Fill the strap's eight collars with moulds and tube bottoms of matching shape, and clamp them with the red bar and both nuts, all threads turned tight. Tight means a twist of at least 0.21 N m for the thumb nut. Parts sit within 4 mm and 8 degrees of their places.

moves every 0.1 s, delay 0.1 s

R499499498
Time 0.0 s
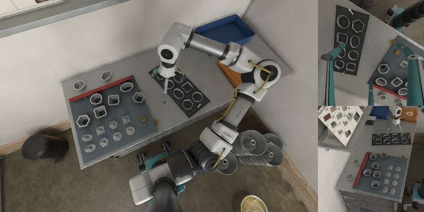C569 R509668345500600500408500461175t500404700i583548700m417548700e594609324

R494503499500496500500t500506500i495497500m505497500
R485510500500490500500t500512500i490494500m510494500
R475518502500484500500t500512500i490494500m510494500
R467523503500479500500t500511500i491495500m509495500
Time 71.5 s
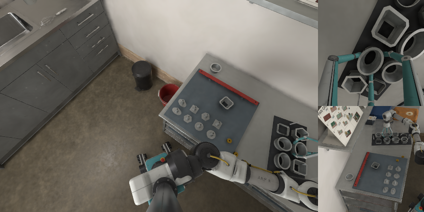C568 R712720264496600502408495539063t500463699i533519700m466520700e634651220

Rt500497500i502501500m498501500
Rt500491500i506503500m494503500
Rt500484501i511506500m490505500
hold
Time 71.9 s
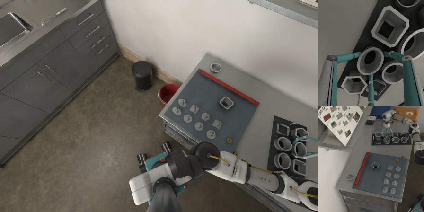C568 R712721263496600502408495539071t500459699i536521700m463522700e634651220

Rt500494500m495503500
hold
Rt500502500
Rt500501500
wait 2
R498486500
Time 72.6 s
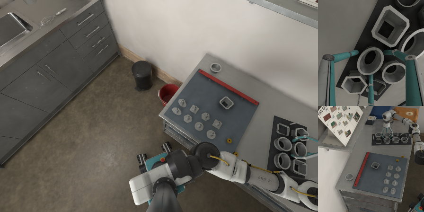C568 R712721264496600502408495539091t500448699i545526700m455526700e634651220

R497473501e504492509
R493459504500498500500
R487454509500495500500t500499500i501501500m499501500
R474458519500491499500
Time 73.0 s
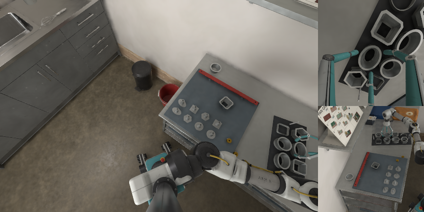C568 R711713264496600502408495539091t500448699i545526700m455526700e634649220

R461467529500489499500
R448479539500487499500i501500500
R441488545500486500500e497503493
R437495548500486500500e498507495
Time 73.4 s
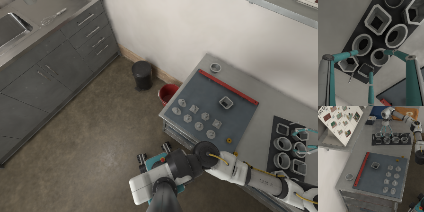C568 R700704273497600501404497528093t500447699i546527700m454527700e633644217

R435497549500486500500e501509501
R435498548500486500500e503507505
R435498548500486500500e505506511
R435499548500486500500e507505516
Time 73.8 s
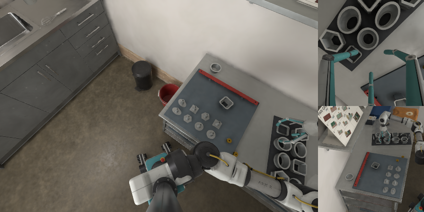C568 R681703288498600500401498513093t500447699i546527700m454527700e632646214

R435499549500486500500e508504520
R435499549500486500500e510504525
R436499549500486500500e511503529
R436499548500486500500e511501532
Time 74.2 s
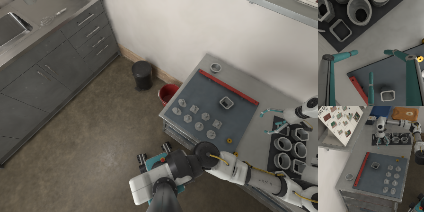C569 R662703303499600500400499498093t500447699i546527700m454527700e634646218

R436498548501485500500e510492534
R435498548501485500500e510486540
R435499548500485500500
R435499548500486500500
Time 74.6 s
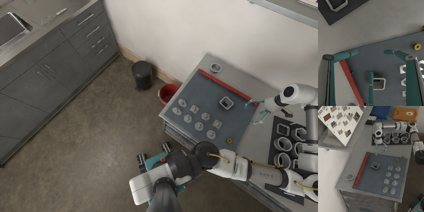C569 R642703318499600500402499482093t500447699i546527700m454527700e637644228

R436500547500486500500
R439500545501487500500e506502556
R444502541501488500500e504505553
R457509531501490500500e502506542
